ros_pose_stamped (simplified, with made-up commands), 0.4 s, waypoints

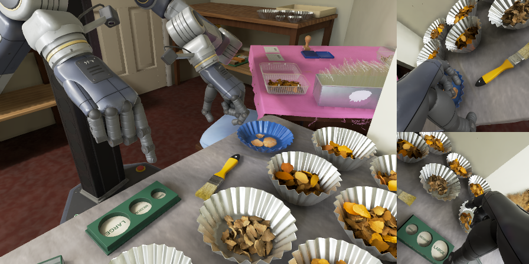R 482 -319 170, 0 0 -100, 100 0 0, 72, tips 15 -12 123, 15 106 124, 6 44 74, -10 40 66, -21 39 60. L 502 -32 82, 0 1 -100, -100 -2 0, 34, tips 16 -10 118, 16 -76 108, 6 -44 74, -10 -40 66, -21 -39 60. Base. Camera 787 -550 405, -49 71 -51, 83 56 -2
right_pose: {position: {x: 0.4822, y: -0.3187, z: 0.1704}, orientation: {x: -0.707, y: -0.707, z: 0.000, w: 0.001}}
right_gripper: {position: 0.0718}
right_thumb: {thumb_x: 0.0151, thumb_y: -0.0123, thumb_z: 0.1230}
right_index: {index_x: 0.0154, index_y: 0.1055, index_z: 0.1238}
right_middle: {middle_x: 0.0060, middle_y: 0.0436, middle_z: 0.0744}
right_ring: {ring_x: -0.0098, ring_y: 0.0402, ring_z: 0.0664}
right_little: {little_x: -0.0215, little_y: 0.0386, little_z: 0.0599}
left_pose: {position: {x: 0.5019, y: -0.0322, z: 0.0815}, orientation: {x: -0.714, y: 0.700, z: 0.003, w: 0.001}}
left_gripper: {position: 0.0344}
left_thumb: {thumb_x: 0.0158, thumb_y: -0.0102, thumb_z: 0.1183}
left_index: {index_x: 0.0165, index_y: -0.0756, index_z: 0.1081}
left_middle: {middle_x: 0.0062, middle_y: -0.0435, middle_z: 0.0744}
left_ring: {ring_x: -0.0097, ring_y: -0.0401, ring_z: 0.0664}
left_little: {little_x: -0.0210, little_y: -0.0388, little_z: 0.0596}
base: {forward: 0.0000, left: 0.0000, turn_left: 0.000}

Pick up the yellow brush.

right_pose: {position: {x: 0.4822, y: -0.3188, z: 0.1705}, orientation: {x: -0.707, y: -0.707, z: 0.000, w: 0.001}}
right_gripper: {position: 0.0715}
right_thumb: {thumb_x: 0.0149, thumb_y: -0.0120, thumb_z: 0.1231}
right_index: {index_x: 0.0156, index_y: 0.1056, index_z: 0.1242}
right_middle: {middle_x: 0.0060, middle_y: 0.0435, middle_z: 0.0743}
right_ring: {ring_x: -0.0098, ring_y: 0.0403, ring_z: 0.0662}
right_little: {little_x: -0.0213, little_y: 0.0386, little_z: 0.0599}
left_pose: {position: {x: 0.5440, y: -0.0962, z: 0.0632}, orientation: {x: -0.719, y: 0.695, z: -0.002, w: 0.000}}
left_gripper: {position: 0.0235}
left_thumb: {thumb_x: 0.0157, thumb_y: -0.0155, thumb_z: 0.1092}
left_index: {index_x: 0.0175, index_y: -0.0693, index_z: 0.1064}
left_middle: {middle_x: 0.0062, middle_y: -0.0435, middle_z: 0.0743}
left_ring: {ring_x: -0.0097, ring_y: -0.0401, ring_z: 0.0654}
left_little: {little_x: -0.0210, little_y: -0.0388, little_z: 0.0586}
